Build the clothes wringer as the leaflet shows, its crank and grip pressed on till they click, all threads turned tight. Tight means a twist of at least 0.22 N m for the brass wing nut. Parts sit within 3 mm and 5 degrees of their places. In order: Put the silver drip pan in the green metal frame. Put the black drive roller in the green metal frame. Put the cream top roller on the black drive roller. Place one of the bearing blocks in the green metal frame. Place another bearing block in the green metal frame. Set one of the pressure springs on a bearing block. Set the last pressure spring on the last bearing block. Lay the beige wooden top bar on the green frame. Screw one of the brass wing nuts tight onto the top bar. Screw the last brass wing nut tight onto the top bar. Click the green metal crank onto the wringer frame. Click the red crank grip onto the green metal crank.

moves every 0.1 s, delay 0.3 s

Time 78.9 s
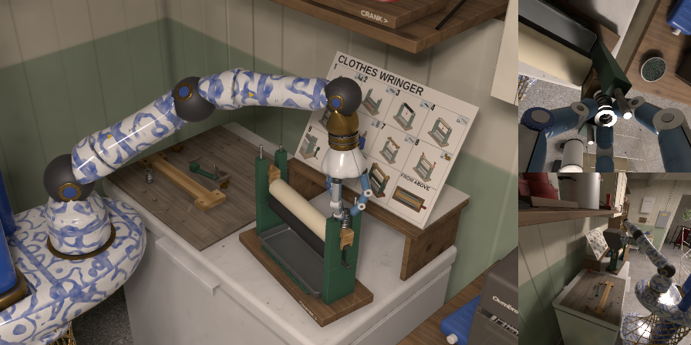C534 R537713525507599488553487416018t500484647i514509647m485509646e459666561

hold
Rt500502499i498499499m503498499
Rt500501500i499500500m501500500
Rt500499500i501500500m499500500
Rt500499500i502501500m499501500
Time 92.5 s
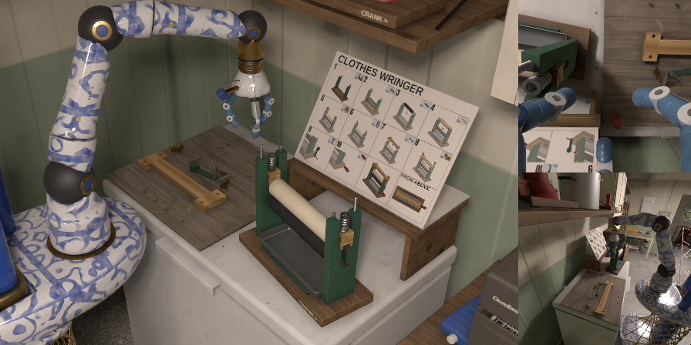C534 R483709607499600501486499599063t500460647i534520647m465520647e406634583

R460545530500523500500
R461546530500523500500e483508521
R462547530501523500500e483511527
R463546532501524500500
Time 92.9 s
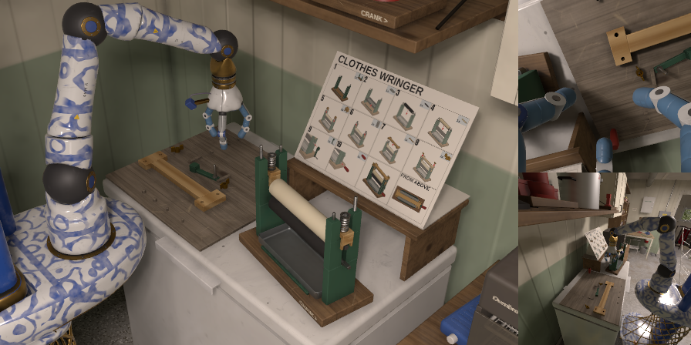C534 R466728620499600500519500598064t500460647i534520647m465520647e399635587

R464545534501524500500
R464544535501522499500
R465541534501520500500
R471532529501516500500
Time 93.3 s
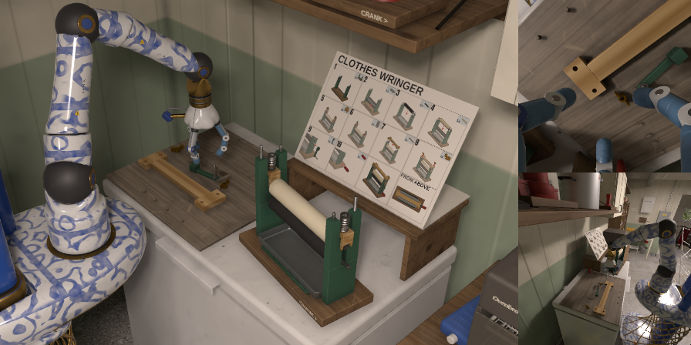C534 R450747633499600500551500586064t500460647i534520647m465520647e392641600

R479523521501511500500
R489512512501505500500
R496504504
hold
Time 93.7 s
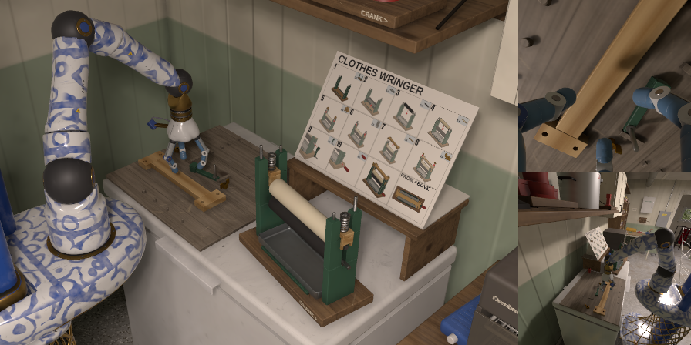C534 R437763646500600500572500569064t500460647i534520647m465520647e385649610

hold
hold
R501507500
R501515500500501501500e502509509
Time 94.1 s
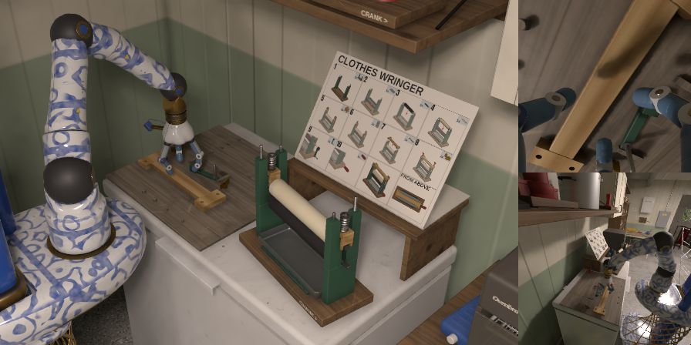C534 R435765648500600500574500567064t500460647i534520647m465520647e385650611

R500519500
R500519500
R500515499
R500511500
